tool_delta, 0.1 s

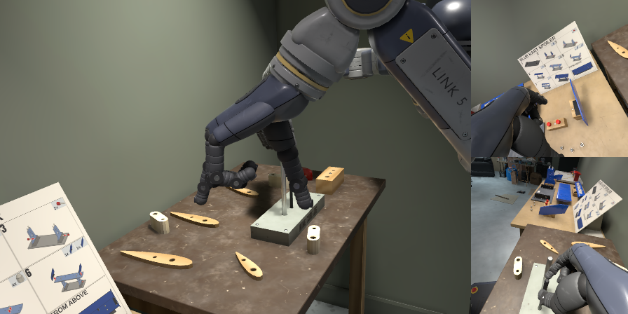R 115 321 1043, 35 89 -30, -64 -1 -77, 10, tips 15 29 124, 15 64 126, 7 43 74, -10 40 66, -22 39 60. L 5 186 443, 0 100 0, 97 0 -23, 72, tips 15 12 123, 16 -105 124, 6 -44 81, -10 -40 75, -21 -39 78. Base. Camera 509, -2 30 95, 100 6 0

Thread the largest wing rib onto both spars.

Rt500500500i500500500m500500500r500500499l501499499 L500500500500500500499t500500500i500499500m500502494r501500495l500500485 B500500500
